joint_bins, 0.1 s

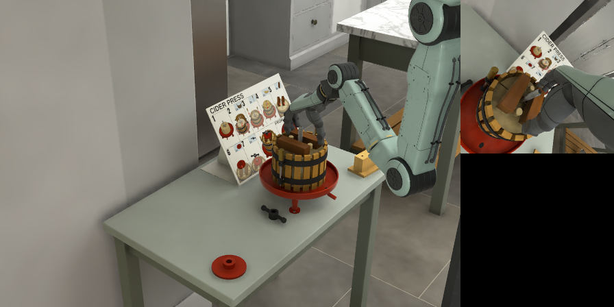R joints 26 -2 124 8 -85 -25, 502 -168 201, 0 -15 -99, 100 -4 0, 96, tips 20 0 149, 27 115 150, 5 115 150, -16 110 145. Torso joints 694. Base. Camera -346 1256 1072, 54 -68 -49, -79 -62 -2

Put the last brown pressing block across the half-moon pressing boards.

128 128 128 128 128 128 180 128 128 128 128 128 128 128 128 128 128 128 128 128 128 128 128
